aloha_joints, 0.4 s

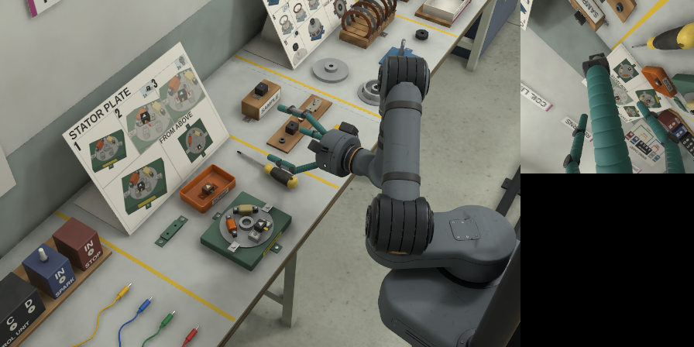R joints -45 99 59 136 94 105 -136, 601 -77 172, 98 1 -21, -21 -1 -98, 128. Torso joints 770. Base. Camera -126 826 1274, 45 -51 -73, -74 -67 1
[-0.783, 1.723, 1.021, 2.376, 1.640, 1.829, -2.367, 1.00, 0.770, 0.000, 0.000, 0.000]

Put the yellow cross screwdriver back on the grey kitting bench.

done
